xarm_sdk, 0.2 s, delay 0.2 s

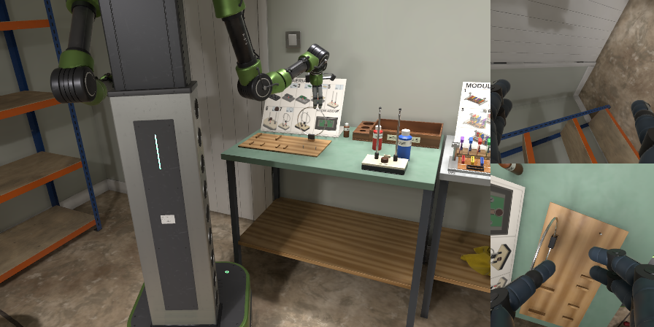R 443 -571 947, 4 -4 -100, -100 2 -4, 36, tips 0 -27 145, 12 26 147, -12 26 147. L 316 222 959, 87 0 -50, -50 0 -87, 126, tips 0 75 145, 12 -74 147, -12 -74 147. Base. Camera -1282 -335 1367, 93 6 -37, 4 -100 -6
right.set_servo_cartesian([443.3, -570.5, 947.2, -177.5, -2.3, -91.1])
right.set_gripper_position(243)
right.move_thumb(0.0, -27.1, 145.3)
right.move_index(11.5, 26.1, 146.8)
right.move_middle(-11.5, 26.1, 146.6)
left.set_servo_cartesian([315.6, 222.0, 959.5, -120.0, 0.0, -90.0])
left.set_gripper_position(850)
left.move_thumb(0.0, 75.1, 145.5)
left.move_index(11.5, -74.0, 146.6)
left.move_middle(-11.5, -74.0, 146.6)
base.move(0.0, 0.0, 0.0)

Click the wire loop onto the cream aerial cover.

right.set_servo_cartesian([505.0, -553.3, 968.7, -179.7, 0.3, -115.2])
right.move_thumb(0.0, -26.3, 145.2)
right.move_index(11.5, 26.0, 146.8)
right.move_middle(-11.5, 26.4, 146.5)
left.set_servo_cartesian([316.0, 222.0, 959.3, -120.0, 0.0, -90.1])
left.move_thumb(0.0, 75.2, 145.4)
left.move_index(11.5, -74.1, 146.5)
left.move_middle(-11.5, -74.1, 146.5)
